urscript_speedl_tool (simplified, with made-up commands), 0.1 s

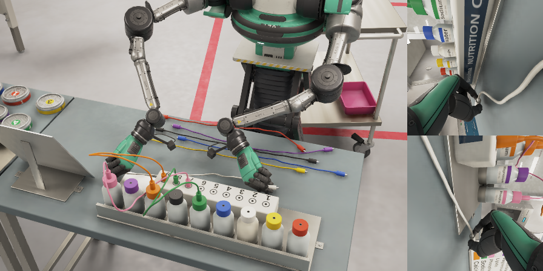R -326 1046 1086, -76 64 6, -8 0 -100, 3, tips 15 32 124, 16 57 126, 6 44 69, -10 40 61, -21 40 55. L 164 1047 1007, 76 64 -10, 13 0 99, 3, tips 15 -33 124, 16 -58 126, 7 -43 68, -10 -40 60, -21 -39 55. Base. Camera 1072, -2 64 77, 100 3 0

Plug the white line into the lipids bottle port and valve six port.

right: speedl(in_tool([-0.051, 0.012, -0.068, 0.00, 0.00, 0.00]), a=5)
right: rq_move(255)
right: set_thumb([0.000, 0.000, 0.000])
right: set_index([0.000, 0.000, 0.000])
right: set_middle([0.000, 0.001, -0.011])
right: set_ring([0.000, 0.000, -0.010])
right: set_little([-0.005, -0.002, -0.016])
left: speedl(in_tool([-0.065, 0.005, -0.072, 0.00, 0.00, 0.00]), a=5)
left: rq_move(255)
left: set_thumb([0.000, 0.000, 0.000])
left: set_index([0.000, 0.000, 0.000])
left: set_middle([0.000, -0.011, -0.008])
left: set_ring([-0.009, -0.009, -0.007])
left: set_little([-0.006, -0.011, -0.020])
set_base([0.000, 0.000, 0.00])
